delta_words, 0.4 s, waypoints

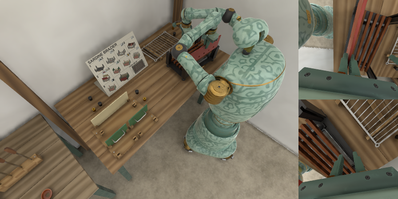R 233 943 1119, 0 100 0, -26 0 97, 28. L 359 869 953, 0 100 0, -62 0 79, 6. Base. Camera 1912, -3 85 52, 100 4 0

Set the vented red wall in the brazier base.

R right 0 L down 6 close 6 B500500500
